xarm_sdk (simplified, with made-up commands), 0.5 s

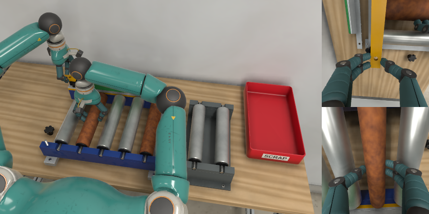R 444 91 79, -1 1 -100, 0 100 1, 39, tips 0 -28 145, 12 28 146, -12 28 146. L 570 216 153, 4 0 -100, -100 0 -4, 18, tips 0 19 145, 12 -17 146, -12 -17 146. Base. Camera -211 -262 920, 66 10 -74, 15 -99 1
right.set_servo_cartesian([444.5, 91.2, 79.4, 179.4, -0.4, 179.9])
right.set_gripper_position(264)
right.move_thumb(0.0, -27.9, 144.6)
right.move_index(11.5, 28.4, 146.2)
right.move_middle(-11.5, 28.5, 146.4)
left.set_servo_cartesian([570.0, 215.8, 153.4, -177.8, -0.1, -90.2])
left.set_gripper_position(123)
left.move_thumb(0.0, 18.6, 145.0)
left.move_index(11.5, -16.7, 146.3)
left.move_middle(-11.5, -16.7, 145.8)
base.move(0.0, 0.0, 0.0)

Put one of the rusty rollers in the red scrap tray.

right.set_servo_cartesian([441.5, 91.8, 99.9, 179.0, -7.3, 179.9])
right.set_gripper_position(164)
right.move_thumb(0.0, 3.0, 131.4)
right.move_index(11.5, 3.1, 137.8)
right.move_middle(-11.5, 1.6, 137.4)
left.set_servo_cartesian([569.9, 215.8, 153.9, -177.7, -0.1, -90.2])
left.set_gripper_position(22)
left.move_thumb(0.0, -1.9, 135.8)
left.move_index(11.5, -0.9, 140.3)
left.move_middle(-11.5, -3.0, 140.8)
base.move(-0.2, -0.1, 0.0)
